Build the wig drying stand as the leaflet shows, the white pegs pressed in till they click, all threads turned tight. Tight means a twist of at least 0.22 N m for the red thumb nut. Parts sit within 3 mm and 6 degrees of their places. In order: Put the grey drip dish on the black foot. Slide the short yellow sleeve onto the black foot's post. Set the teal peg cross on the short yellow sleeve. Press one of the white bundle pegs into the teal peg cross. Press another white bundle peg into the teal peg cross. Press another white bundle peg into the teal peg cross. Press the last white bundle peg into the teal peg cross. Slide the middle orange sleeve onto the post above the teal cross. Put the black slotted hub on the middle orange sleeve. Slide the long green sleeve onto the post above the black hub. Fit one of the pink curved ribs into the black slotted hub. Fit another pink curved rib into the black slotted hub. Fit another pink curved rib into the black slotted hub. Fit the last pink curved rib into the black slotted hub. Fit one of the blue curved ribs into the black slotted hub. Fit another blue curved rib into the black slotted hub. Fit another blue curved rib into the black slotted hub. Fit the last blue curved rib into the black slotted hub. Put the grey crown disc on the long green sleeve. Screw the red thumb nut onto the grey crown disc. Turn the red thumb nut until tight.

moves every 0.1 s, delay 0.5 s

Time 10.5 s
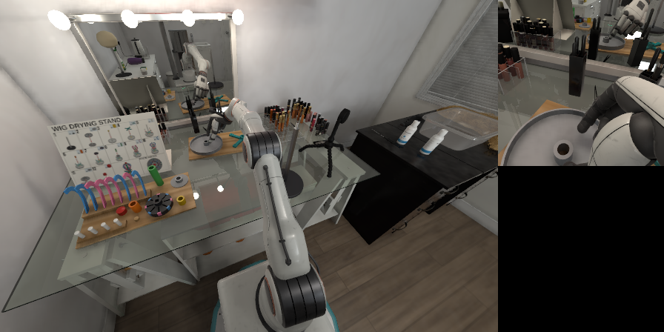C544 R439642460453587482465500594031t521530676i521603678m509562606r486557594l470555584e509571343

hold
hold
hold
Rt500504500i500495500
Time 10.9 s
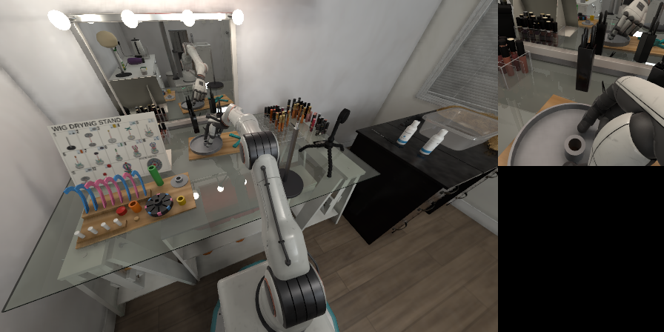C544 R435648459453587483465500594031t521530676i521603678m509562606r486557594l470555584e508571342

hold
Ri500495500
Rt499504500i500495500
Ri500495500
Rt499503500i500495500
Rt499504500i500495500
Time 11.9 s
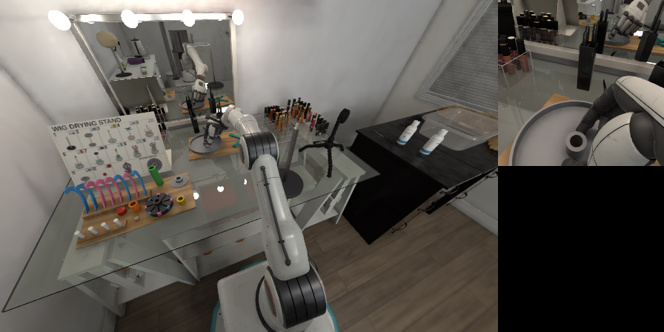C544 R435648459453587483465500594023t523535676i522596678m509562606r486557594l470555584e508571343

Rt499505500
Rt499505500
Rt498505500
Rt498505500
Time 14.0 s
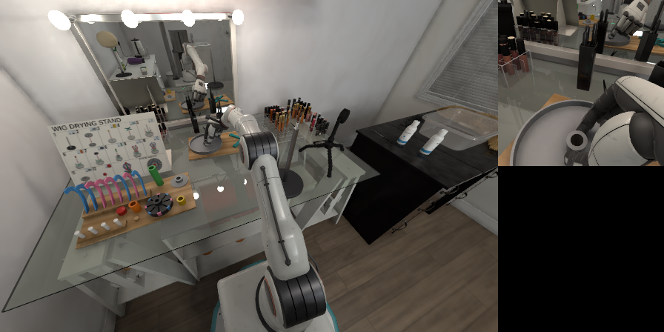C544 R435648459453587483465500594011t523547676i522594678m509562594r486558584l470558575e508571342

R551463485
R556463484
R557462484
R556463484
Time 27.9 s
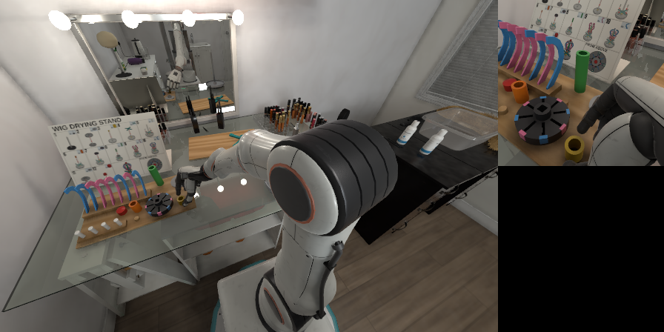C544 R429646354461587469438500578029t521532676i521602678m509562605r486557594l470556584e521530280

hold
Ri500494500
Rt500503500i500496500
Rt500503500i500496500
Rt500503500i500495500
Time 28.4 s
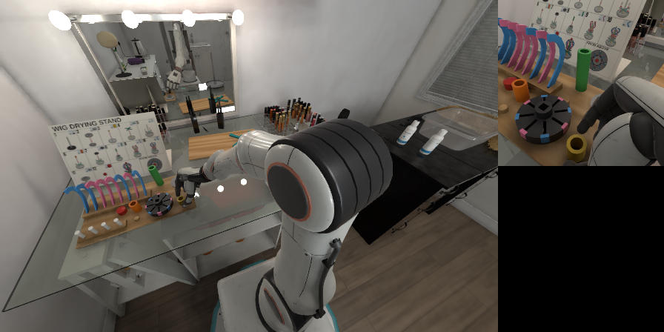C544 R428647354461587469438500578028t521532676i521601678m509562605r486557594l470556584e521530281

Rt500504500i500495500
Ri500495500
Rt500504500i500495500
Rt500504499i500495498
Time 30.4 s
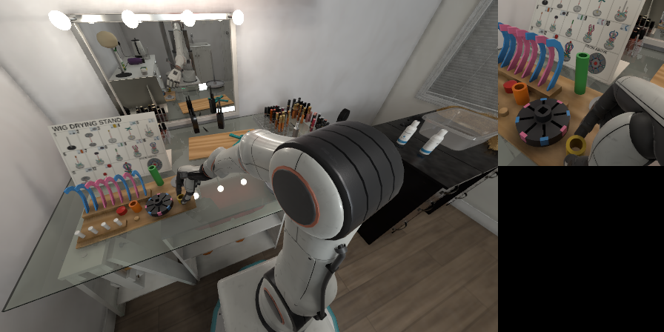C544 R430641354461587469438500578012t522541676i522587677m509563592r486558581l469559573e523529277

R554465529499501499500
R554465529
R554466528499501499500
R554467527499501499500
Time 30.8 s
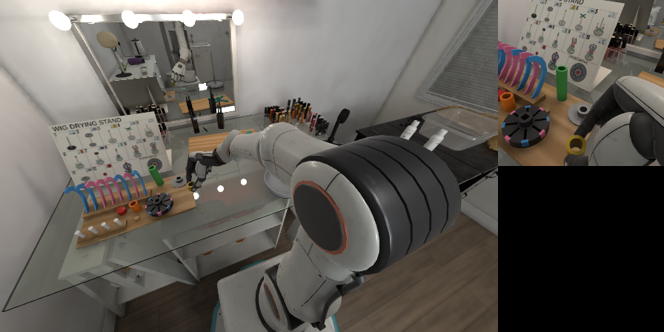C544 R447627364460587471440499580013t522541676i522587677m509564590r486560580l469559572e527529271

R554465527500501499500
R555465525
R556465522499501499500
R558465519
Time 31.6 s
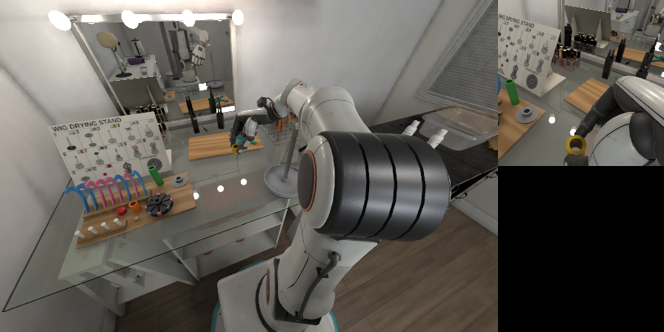C544 R494596387458587472443499582013t522541676i522587677m509565589r486561579l469559572e528529278

R558465515499501499500
R555467511
R551470503500501500500
R543477491
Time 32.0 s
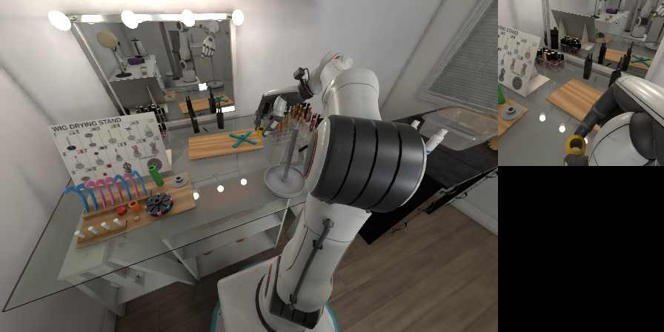C544 R519581395458587474445499584013t522541676i522587677m509565589r486561579l469559572e534531288

R532485480499500500500
R521491476
R511496478
R505500485
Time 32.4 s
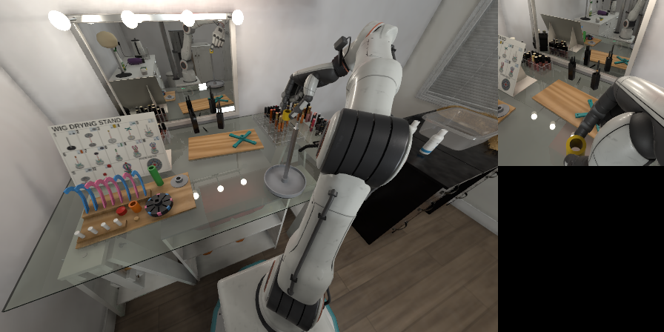C544 R543566400458587474447499585013t522541676i522587677m509565589r486561579l469559572e544536301

R501501493
hold
hold
hold
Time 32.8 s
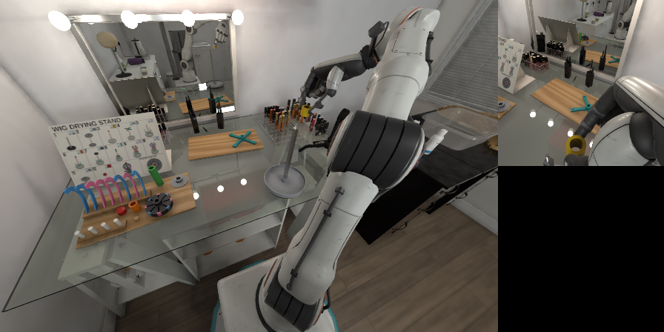C544 R553562391457587475448499585013t522541676i522587677m509565589r486561579l469559572e546536298

hold
hold
R499499499
hold
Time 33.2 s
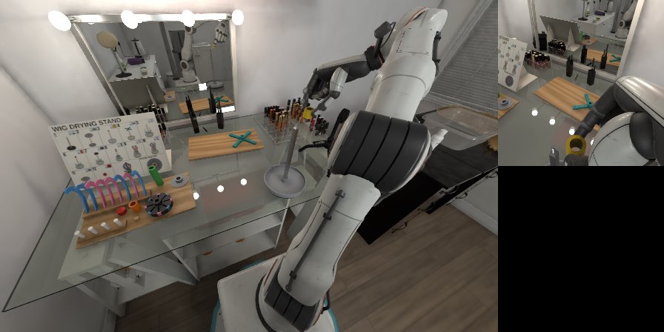C544 R554562389458587474447500585013t522541676i522587677m509565589r486561579l469559572e546535297

hold
R499499499
hold
R499499498
R496499497
R492499495
R487500493
R483500490
R483501490
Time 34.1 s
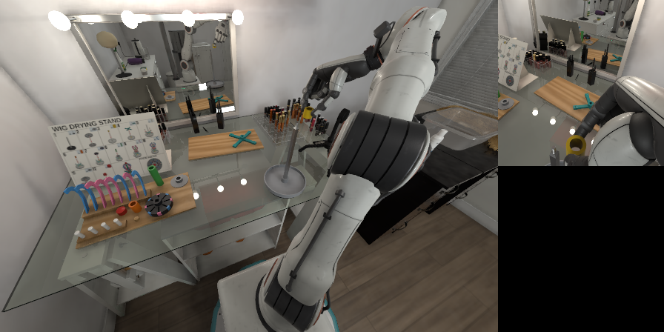C544 R553562389458587474447500585013t522541676i522587677m509565589r486561579l469559572e546535297

R486503491499500500500
R491507495
R496510498
R499511499
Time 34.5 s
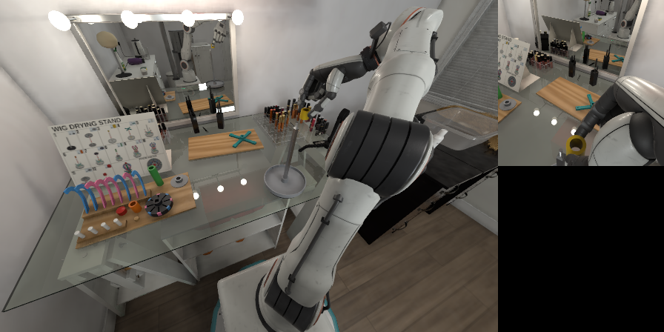C544 R548562386458587474447500585013t522541676i522587677m509565589r486561579l469559572e542533293

R500512499t504532489i505473490
R500513499
R500514500
R500519500
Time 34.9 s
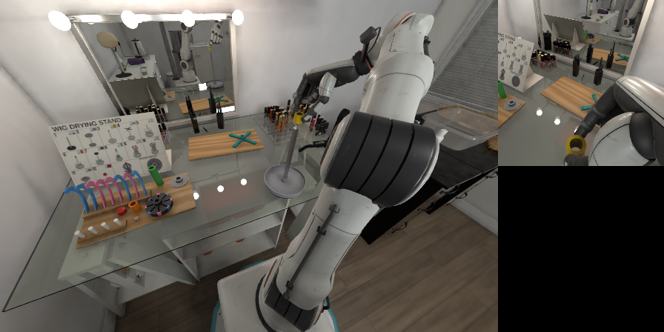C544 R544565384458586473447501585013t522541676i522587677m509565589r486561579l469559572e539532289

R500525500
R499532500
R500538499
R500542499
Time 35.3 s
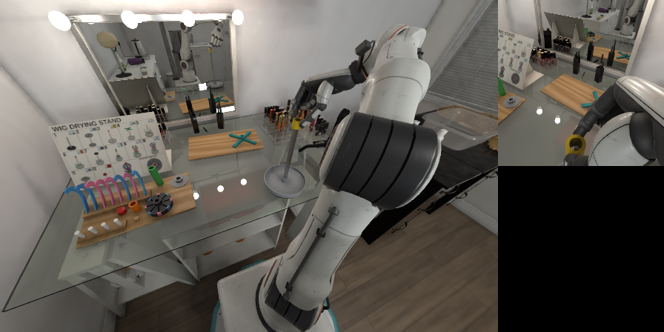C544 R544571384458586473447501585013t522542676i525588678m509565589r486561579l469559572e539531288

R500544500
R500544500
R500543500
R500545500
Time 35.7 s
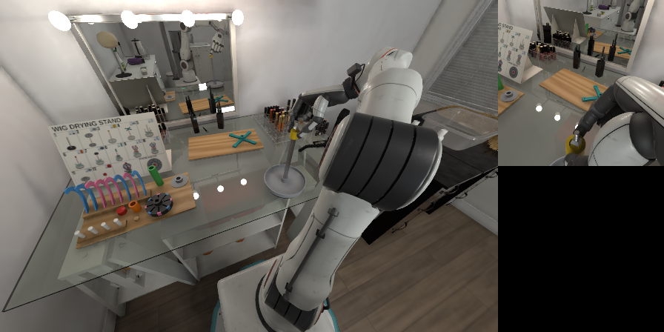C544 R544585384457586472447501585013t522542676i525588678m509565589r486561579l469559572e538531288

R500544500t505530490i502472489
R500543500
R500542500
R500538500
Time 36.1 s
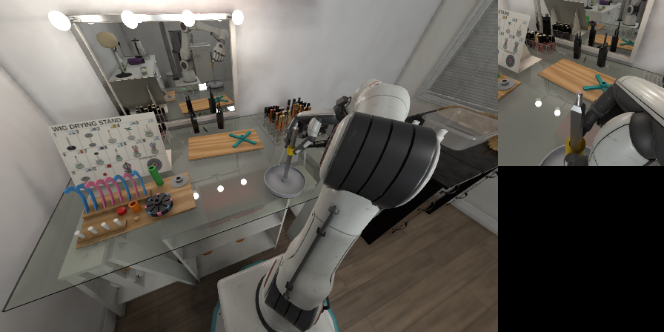C544 R544605384457586472447501585013t522542676i525588678m509565589r486561579l469559572e539532290

R500532500
R500523500
R500516500t500531489
R500508500
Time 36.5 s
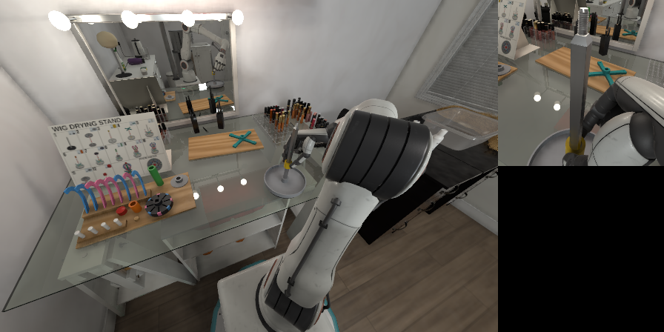C544 R544625384457586472447501585013t525542676i522587678m509564589r486561579l469559572e542534294

R500504500
hold
hold
hold
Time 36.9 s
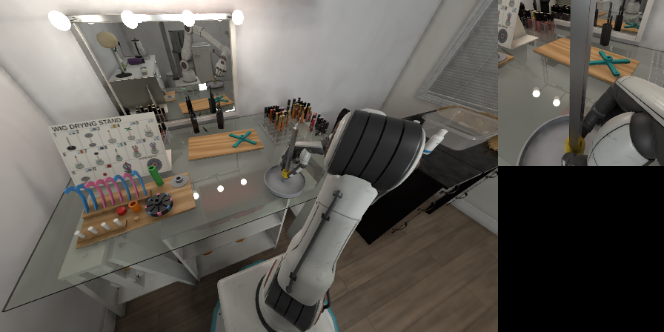C544 R544636384457586472447501585013t526541676i522587678m509564589r486561579l469559572e544535298

Rt499523493i503479493
Rt499508498i501493498
Rt500499500i500501500
Rt500499500i500501500
Rt500499500i500502500
Rt500499500i500502500
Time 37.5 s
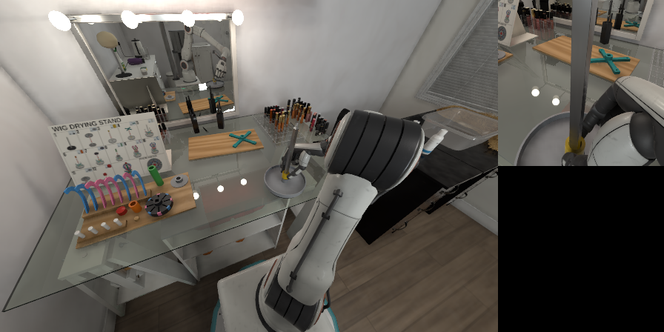C544 R544637384458586473447501585013t526542676i522587678m509564589r486561579l469559572e545535298

Rt499495500i500507500m500499502r500499502l500499502
Rt497490500i499510500m500501505
R499500499t496493500i499509500m500499507r500497508l501497507
Rt497497500m500500508r500498505l501498504
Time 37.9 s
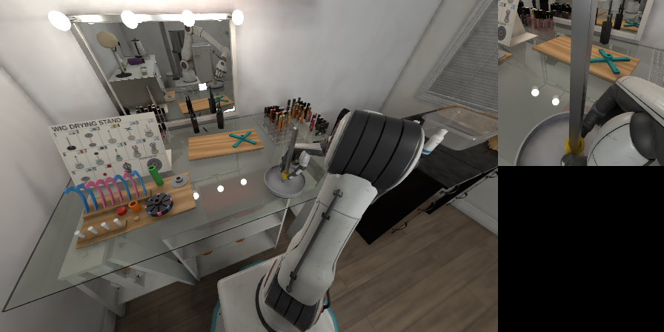C544 R544637384458586473447501585017t526539677i522589678m509564589r486561579l469559572e545535298

Rt498501500m500499506r500496506l501498508
Rr500497505
R500498500m500500503l501499505
R503496502m499500503r500500503
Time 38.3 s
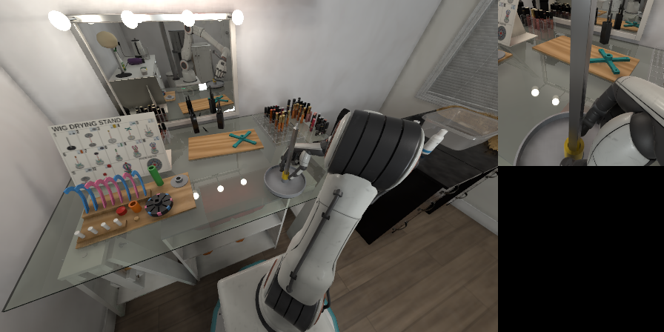C544 R544637384458586473447501585030t523531677i522599678m509564594r486560583l469558575e545535298

R507493504m499500503r500501502l501500502
R513488507m500500503r500501502
R517483512500501500500t500499500i500501500r500501502
R515474519500505500500m500500502
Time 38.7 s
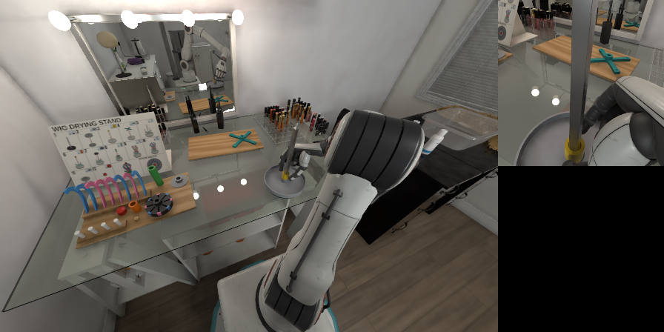C544 R544637384458586473447501585029t522532677i521601678m509563600r486555590l469555583e545535298

R509467524500510500500m500499502
R500459530501516499500
R491455534501520499500
R484450537501524500500
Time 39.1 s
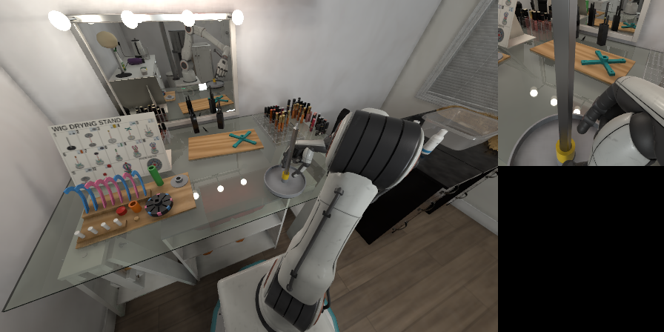C544 R549632388457586473448501585029t522532677i521601678m509563603r486556593l470555585e547536300

R481448539501526500500
R480447539502526500500
R480448539502526500500
R480452537502526500500
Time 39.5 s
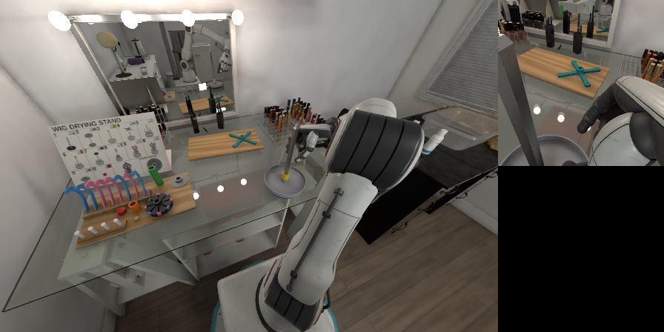C544 R550616402453586482467501595030t522531677i522602678m509562605r486557593l470555585e544535297

R480455536502525500500
R479469532502523499500
R477485529502522499500
R475500525502521500500
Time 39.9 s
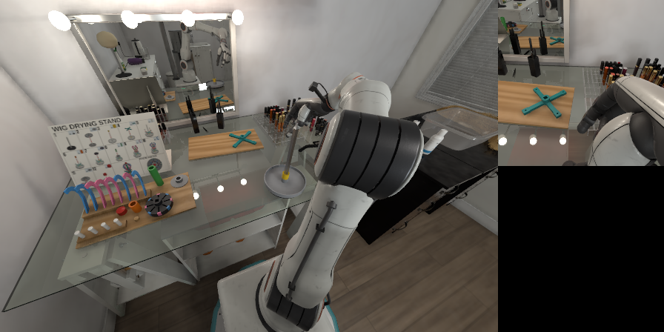C544 R542594420450586501505502600030t522531677i522602678m509562605r486557593l470555585e536532291

R475515520502519500500
R475526517502517500500
R474530515501516500500
R473533514501516499500
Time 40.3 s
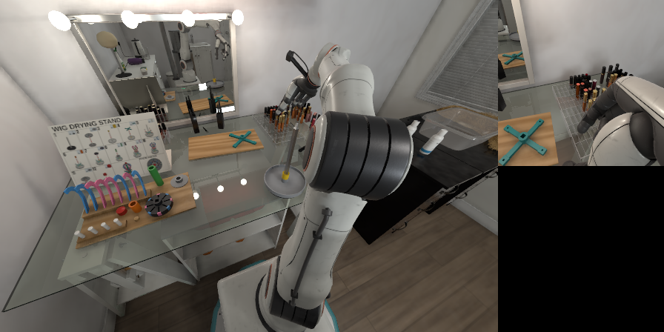C544 R534581436454587518539502592030t522531677i522602678m509562605r486557593l470555585e532531290

R474534514501516499500
R473535514501515500500
R473536514501516500500
R472537515501517500500
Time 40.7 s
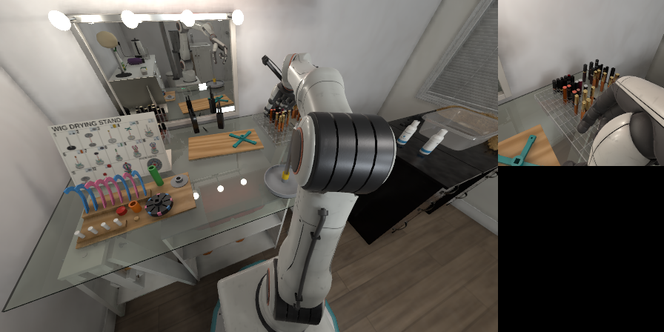C544 R523590445460586530562501578030t522531677i522602678m509562605r486557593l470555585e528532292

R469541517500518500500
R466547520500520500500
R465547520501521500500
R467544518501520500500
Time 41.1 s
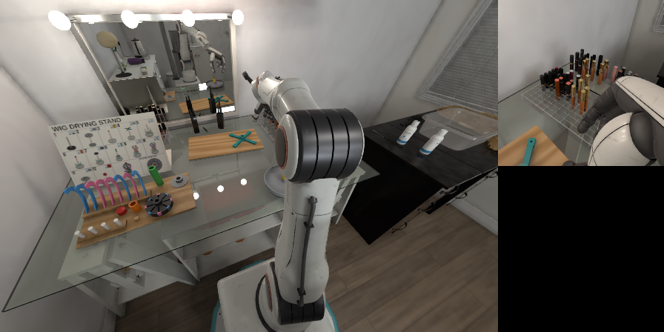C544 R512606451469586539579500561030t522531677i522602678m509562605r486557593l470555585e523534301

R475534514500516500500
R483523510500510500500
R491511505501505501500
hold
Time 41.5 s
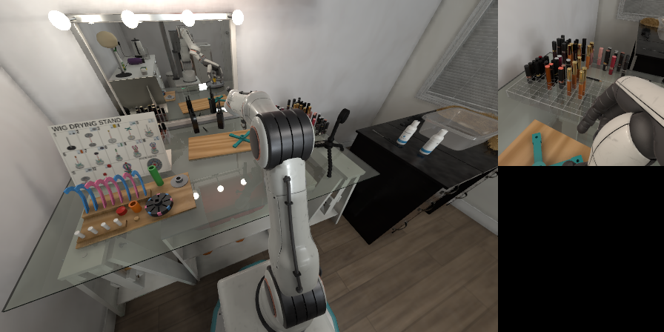C544 R499626460482587547594500535030t522531677i522602678m509562605r486557593l470555585e512545318

hold
hold
hold
hold
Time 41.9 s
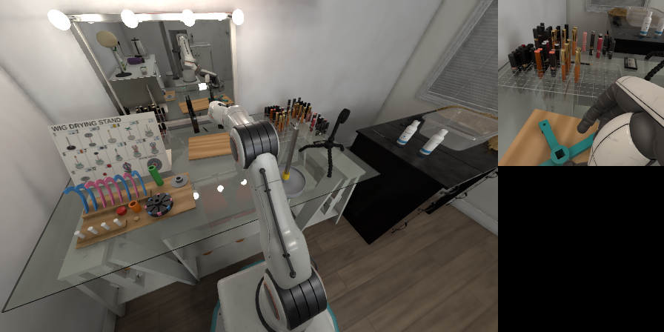C544 R491637465491586549598500518030t522531677i522602678m509562605r486557593l470555585e503557329

hold
R502499500
hold
hold
hold
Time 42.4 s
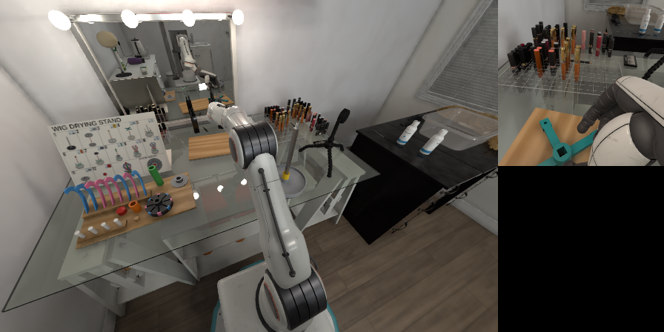C544 R491637465491586550598500518030t522531677i522602678m509562605r486557593l470555585e503557329

R500501501
R500504503
R499509506499500499500
R498513509
R498515510
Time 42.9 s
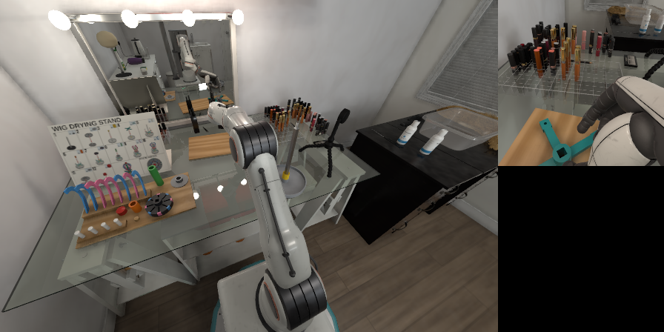C544 R491637465490586550598500519030t522531677i522602678m509562605r486557593l470555585e503557329

R499514509
R499512507
R499509504
R500505502
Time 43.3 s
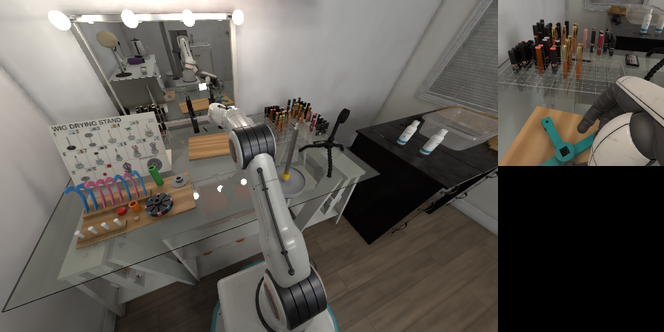C544 R491641468491587549598499519030t522531677i522602678m509562605r486557593l470555585e502561333

R501502501
R501501500
hold
hold
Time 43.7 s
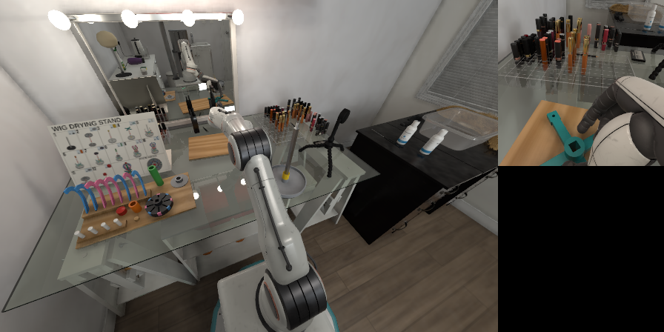C544 R490647471491587549598499518030t522531677i522602678m509562605r486557593l470555585e501565336

Rt500505500i500495500
hold
Rt500505500
Rt500504500i500495500
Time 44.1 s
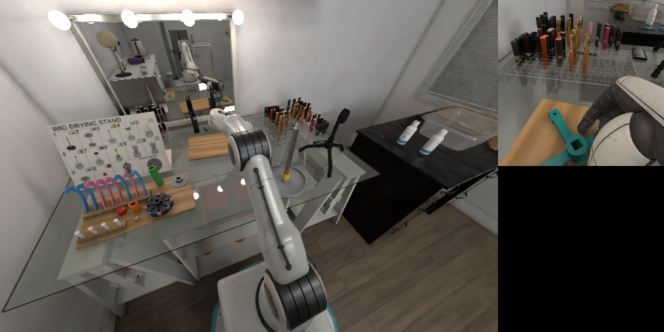C544 R490648472491587549598499519030t522531677i522602678m509562605r486557593l470555585e501566337

Rt500504500
Ri500495500
Rt500504500i500495500
Rt500504500i500495500
Rt499500500i500495500
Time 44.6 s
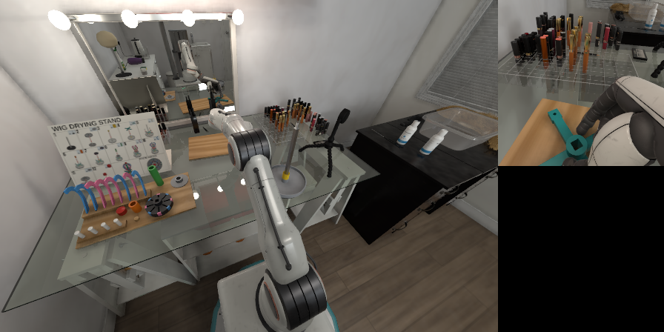C544 R490648472491587549598499519022t522537677i522597678m509562605r486557593l470555585e501566337

Rt500510497i501490497m500500499r500501499l500500499
Rt502521494i503479493m500500495r500500496l500500496
Rt503532490i505471489l501500496
Rm500500495r500500496l501501496
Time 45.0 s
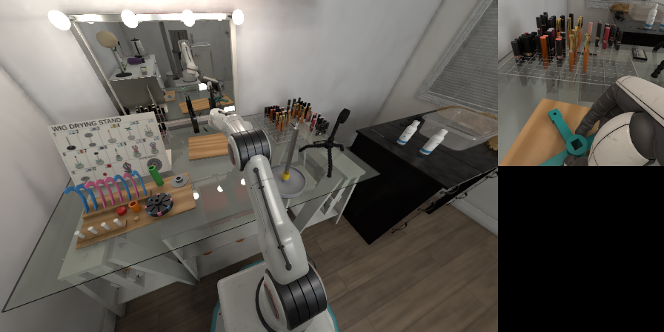C544 R490648472491587549598499519016t522540677i522592679m509562605r486557593l470555585e501566337

Rt503531490i504471489m500500496r500500496l501501496
Rm500500496r500500496
Rm500500496r500501496l500501497
Rm500500496r499501496l500501497
R500497499m500500496r499501496l500501497
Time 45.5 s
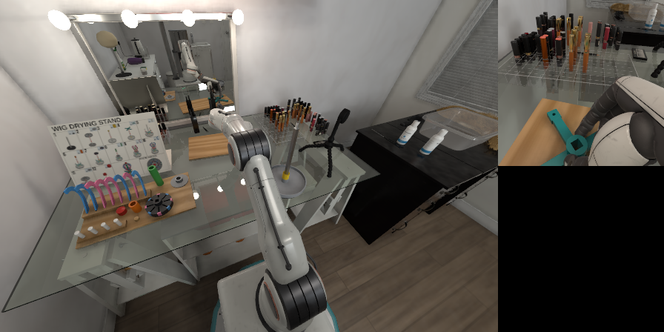C544 R490648472491587549598499519013t522542676i523590678m509562601r486557590l470556581e501566337

R500493499m500500496r499501496l500501497
R501486497500501500500m500501496l500501497
R503478492
R504469484500502500500m500501498r500502499l500501499
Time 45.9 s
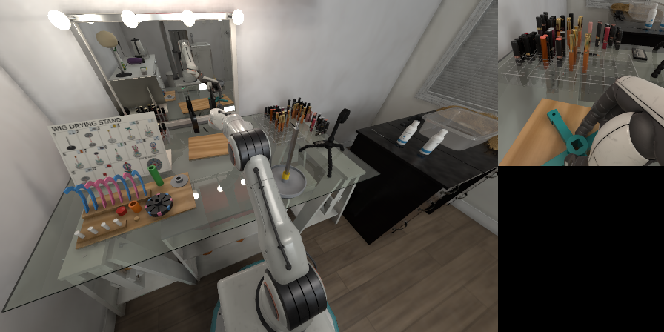C544 R490648472491587549598500519013t521542676i522590678m509562596r487557585l470557577e501566337

R507462475500504500500
R509458467500505500500
R511456460500506500500r500502499
R512455456499507500500
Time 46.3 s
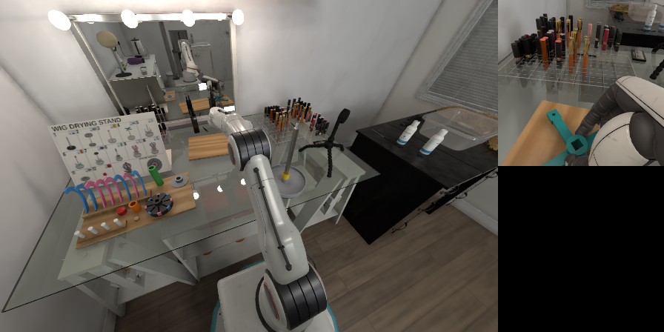C544 R490644471492587549598499518014t521542676i522590678m510563591r486558581l469559573e501563335

R512455455499507500500
R512455454499507500500
R513455455499507500500
R513454455499508500500
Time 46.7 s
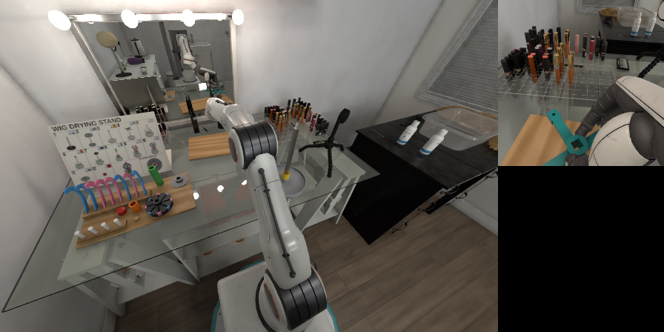C544 R493627459494586550599500512014t521542676i522590678m510564589r486560580l469559573e505550323

R512455455499508500500
R512456455499507500500
R513455455499507500500
R513454455499508500500
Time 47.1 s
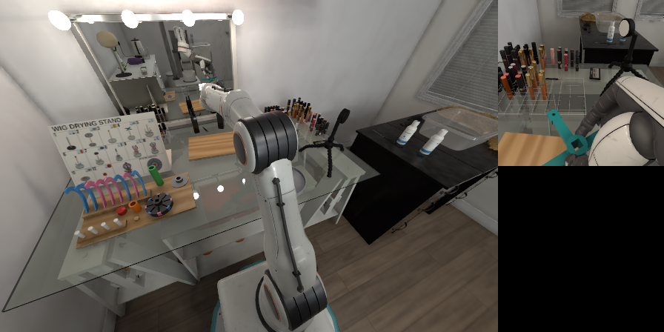C544 R499607440499586551600500502014t521542676i522590678m510564589r486561579l469559572e510539306

R512455455499508500500
R512456456499507500500
R513455455499507500500
R515460456499508500500
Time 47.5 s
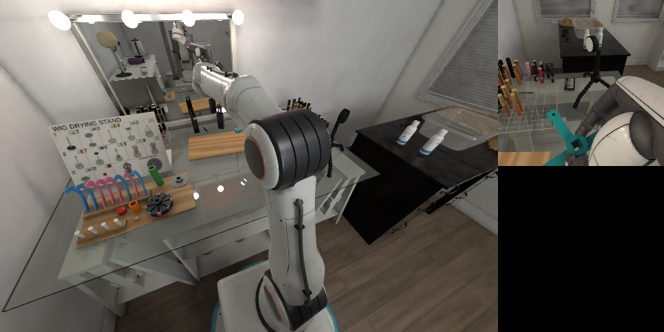C544 R504588420504586551600500492014t521542676i522590678m510564589r486561579l469559572e516532292

R519467458499508499500
R527480461499508499500
R535494464499508500500
R540505468499508500500
